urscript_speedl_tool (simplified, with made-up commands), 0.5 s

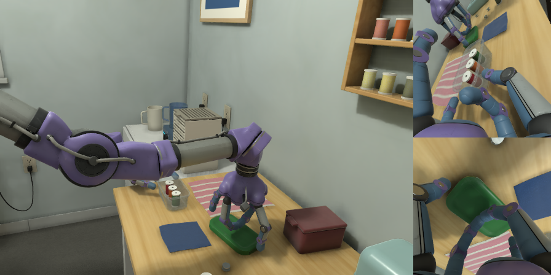R 118 538 749, -4 100 5, -63 -7 77, 180, tips 0 -90 179, 7 0 167, 0 109 179, -7 0 167. L -153 531 963, 73 31 -62, -64 -4 -77, 90, tips 0 12 179, 115 0 177, 0 -98 179, 26 0 113. Camera 576, 2 34 94, 100 -6 0

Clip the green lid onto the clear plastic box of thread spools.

right: speedl(in_tool([0.000, 0.006, 0.023, 0.00, -0.01, 0.00]), a=5)
right: rq_move(20)
right: set_thumb([0.000, 0.000, 0.000])
right: set_index([0.000, 0.000, 0.000])
right: set_middle([0.000, 0.000, 0.000])
right: set_ring([0.000, 0.000, 0.000])
left: speedl(in_tool([0.001, 0.002, 0.044, 0.00, -0.01, 0.00]), a=5)
left: rq_move(137)
left: set_thumb([0.000, 0.000, 0.000])
left: set_index([0.000, 0.000, 0.000])
left: set_middle([0.000, 0.000, 0.000])
left: set_ring([0.000, 0.000, 0.000])
